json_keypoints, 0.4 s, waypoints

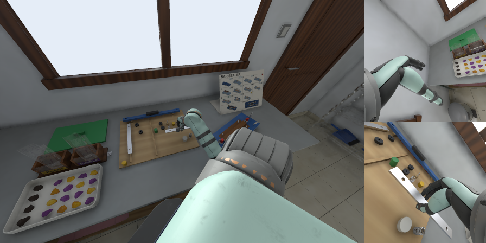R 364 -462 882, 4 0 -100, 88 -48 3, 17, tips 13 24 104, 19 54 105, 5 53 105. L 386 328 1344, 0 0 -100, -100 0 0, 81, tips 13 10 103, 18 -89 104, 3 -90 105. Base. Head -52 44. Camera 70 -65 1450, 41 -57 -72, -79 -62 4
{"right": {"points": [359.3, -461.4, 1001.5, 347.6, -453.0, 881.0, 379.7, -470.7, 882.2], "thumb": [12.9, 24.5, 104.0], "index": [19.2, 53.9, 105.1], "middle": [4.7, 53.4, 105.1]}, "left": {"points": [386.3, 328.1, 1464.4, 336.1, 328.0, 1344.4, 436.7, 327.9, 1344.5], "thumb": [12.7, 10.4, 103.3], "index": [17.8, -89.1, 104.2], "middle": [3.4, -89.6, 105.2]}, "base": [0.0, 0.0, 0.000], "head": [-0.906, 0.767]}

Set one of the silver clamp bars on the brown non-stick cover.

{"right": {"points": [275.1, -513.3, 1009.0, 272.1, -513.5, 888.6, 291.7, -522.3, 890.0], "thumb": [13.9, 45.5, 96.0], "index": [18.4, 43.5, 102.1], "middle": [4.9, 43.5, 101.0]}, "left": {"points": [386.3, 327.9, 1464.1, 336.2, 327.8, 1344.1, 436.8, 327.8, 1344.2]}}
